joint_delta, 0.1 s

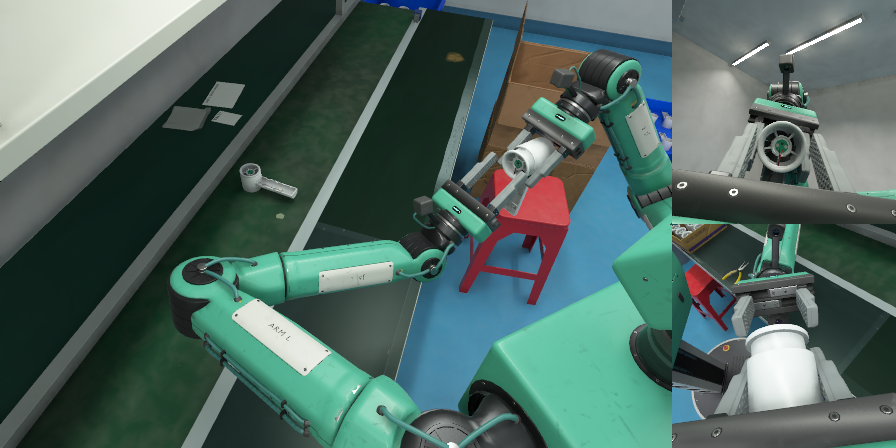R joints 60 44 -23 123 -65 96 -18, 426 -155 343, -9 72 -69, 99 12 0, 54. L joints 84 28 -100 126 -81 -47 -22, 421 -112 364, 14 -80 59, -99 -12 7, 55. Torso joints 529. Camera 18 416 878, 59 -30 -75, -43 -90 2

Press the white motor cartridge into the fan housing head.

R500500500500500500500490 L500500500500500500500482
